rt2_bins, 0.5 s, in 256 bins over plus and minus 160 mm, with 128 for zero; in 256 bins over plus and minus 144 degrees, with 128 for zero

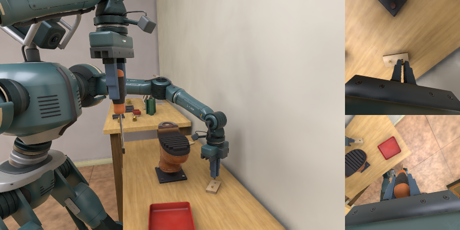R 421 -151 408, 0 1 -100, 10 -99 -1, 27. L 591 206 50, -1 1 -100, 50 87 0, 8. Base. Camera 685 -585 469, -30 93 -23, 95 30 -3

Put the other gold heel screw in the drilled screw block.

0 128 128 128 128 128 128 255 128 128 123 128 128 128 238 128 128 128
